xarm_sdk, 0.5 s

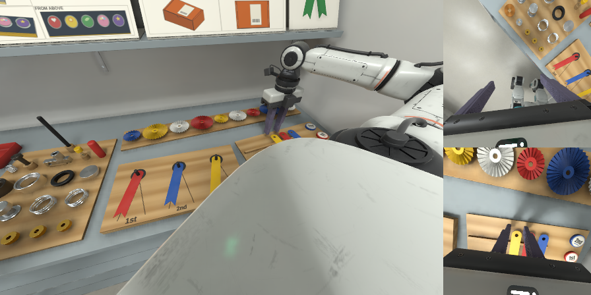R 250 -553 40, 0 0 -100, -51 -86 0, 34. L 382 198 248, 0 0 -100, 30 -95 0, 128. Base. Head -52 46. Camera 120 -63 415, 43 -55 -72, -78 -62 0
right.set_servo_cartesian([249.8, -553.1, 39.5, -179.9, -0.1, -30.9])
right.set_gripper_position(229)
left.set_servo_cartesian([381.6, 198.1, 247.6, 179.8, 0.2, 17.6])
left.set_gripper_position(850)
base.move(0.0, 0.0, 0.0)
head.move(-51.7, 45.9)

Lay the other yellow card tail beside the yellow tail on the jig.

right.set_servo_cartesian([243.3, -548.4, 26.3, -179.9, -0.1, -30.9])
left.set_servo_cartesian([381.8, 198.1, 247.3, 179.8, 0.2, 17.6])
base.move(-0.1, -0.1, 0.0)
head.move(-51.6, 45.8)
